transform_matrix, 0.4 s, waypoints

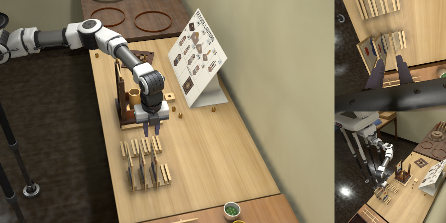R 735 -408 252, -1 0 -100, 100 0 -1, 26. Base. Camera 545 -1330 1275, 18 69 -70, 97 -24 2
matrix: 0.003 1.000 -0.008 0.735 1.000 -0.003 -0.003 -0.408 -0.003 -0.008 -1.000 0.252; gripper: 0.026
base: 0.000 0.000 0.000

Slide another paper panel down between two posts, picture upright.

matrix: -0.005 1.000 0.005 0.742 1.000 0.005 -0.021 -0.439 -0.021 0.005 -1.000 0.214
